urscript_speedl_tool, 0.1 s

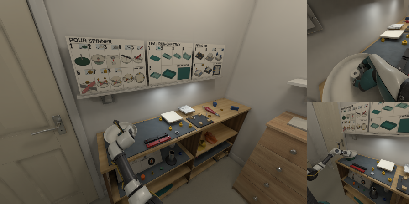R -207 528 598, -65 63 43, 54 -2 84, 14, tips 15 26 124, 15 66 125, 7 45 63, -10 43 56, -22 42 51. Base. Head -38 24. Camera 618, 1 44 90, 100 -2 0

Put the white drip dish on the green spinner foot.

speedl(in_tool([-0.017, 0.002, 0.016, 0.00, 0.00, 0.00]), a=5)
rq_move(255)
set_thumb([0.000, -0.005, 0.009])
set_index([0.000, 0.000, 0.000])
set_middle([0.000, 0.000, 0.000])
set_ring([0.000, 0.000, 0.000])
set_little([0.000, 0.000, 0.000])
set_base([0.000, 0.000, 0.00])
set_head([0.00, 0.00])
